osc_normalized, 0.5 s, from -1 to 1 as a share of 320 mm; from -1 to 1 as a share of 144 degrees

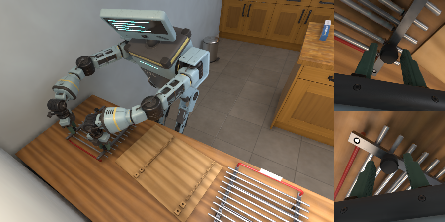R 659 -238 880, 0 0 -100, -60 -80 0, 46. L 621 38 879, 0 0 -100, -43 90 0, 38. Base. Camera 811 745 1754, -50 -49 -71, -64 77 -8

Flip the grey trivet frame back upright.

[0.001, 0.000, 0.166, 0.000, 0.000, 0.000, 0.17, -0.043, 0.074, 0.187, 0.000, -0.001, 0.051, 0.31, 0.000, 0.000, 0.000]
